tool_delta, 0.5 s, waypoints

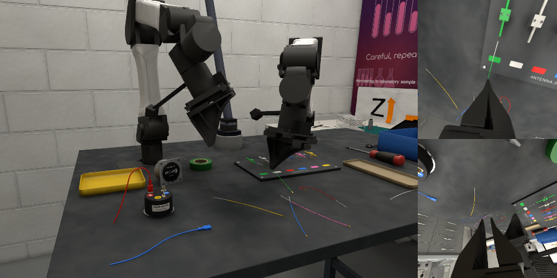R 0 135 586, 49 87 -8, 15 1 99, 13. L 152 209 650, -15 98 -12, 92 19 33, 0. Camera 252, 0 22 98, 100 0 0

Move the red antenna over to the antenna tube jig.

R500500500500500500501 L503502505500501500500
